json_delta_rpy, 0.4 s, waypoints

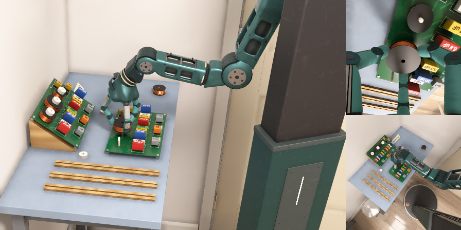R 258 394 56, 0 0 -100, -54 -84 0, 51, tips 0 -34 152, 29 17 152, -28 16 152. Base. Camera -1089 795 949, 79 -33 -52, -35 -93 7

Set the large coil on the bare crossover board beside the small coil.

{"arm": {"position": {"x": -0.7, "y": -1.0, "z": -1.7}, "rotation": {"roll": 0.0, "pitch": -0.1, "yaw": 0.0}, "grip": 0.24, "thumb": {"thumb_x": 0.0, "thumb_y": 18.0, "thumb_z": -6.1}, "index": {"index_x": -21.9, "index_y": -14.9, "index_z": -9.9}, "middle": {"middle_x": 21.9, "middle_y": -12.4, "middle_z": -10.1}}}
